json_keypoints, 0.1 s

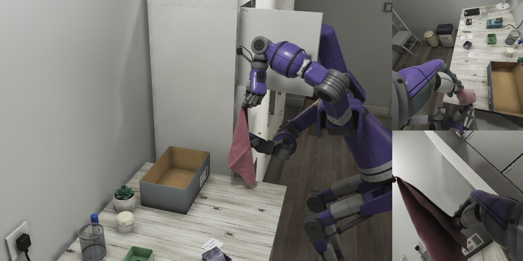R 483 332 174, 51 86 2, 79 -47 38, 0, tips 14 41 125, 22 49 125, 5 49 126, -13 47 122. L 450 391 386, 40 -17 -90, 47 -81 36, 0, tips 13 -51 123, 23 -51 126, 4 -48 126, -13 -46 122. Camera 165 1802 947, 29 -86 -43, -95 -32 -1
{"right": {"points": [422.0, 228.7, 171.9, 474.7, 336.9, 170.2, 490.6, 327.5, 177.9], "thumb": [14.3, 40.9, 124.9], "index": [21.7, 49.3, 125.4], "middle": [4.7, 49.0, 126.2], "ring": [-12.7, 47.5, 122.0]}, "left": {"points": [402.0, 411.7, 494.6, 454.2, 382.9, 390.0, 444.9, 399.1, 382.8], "thumb": [13.3, -51.3, 122.8], "index": [23.2, -50.6, 125.8], "middle": [3.8, -48.3, 125.8], "ring": [-12.5, -46.5, 122.0]}}

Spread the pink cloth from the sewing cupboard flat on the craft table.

{"right": {"points": [422.5, 229.6, 188.2, 475.2, 337.7, 182.3, 491.0, 328.6, 190.7], "thumb": [19.9, 78.8, 103.7], "index": [18.1, 27.2, 113.5], "middle": [5.0, 35.9, 118.4], "ring": [-12.6, 47.4, 122.0]}, "left": {"points": [412.0, 434.6, 503.2, 455.7, 405.0, 394.9, 448.6, 422.7, 389.1], "thumb": [20.2, -82.3, 104.4], "index": [18.0, -26.7, 113.8], "middle": [4.9, -36.4, 119.0], "ring": [-12.5, -47.3, 121.9]}}
